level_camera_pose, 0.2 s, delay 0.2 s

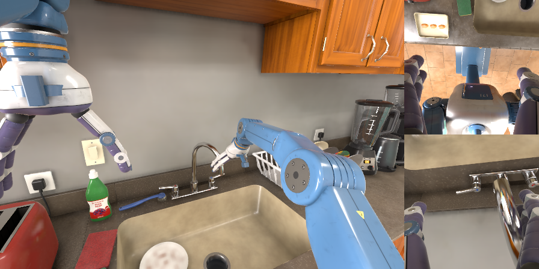R 121 372 717, -18 84 51, -94 0 -34, 126, tips 0 -75 146, 12 74 147, -12 73 147. L -189 135 230, 0 100 0, 92 0 40, 126, tips 0 75 145, 12 -74 147, -12 -74 147. Camera 771, 0 31 95, 100 -1 0
R530593429482584551406500466126t500500500i500500500m500500500 L453534308500600500592500540126t500500500i500500500m500500500

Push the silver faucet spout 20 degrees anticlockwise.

R529592428482584550406500466126m500499501
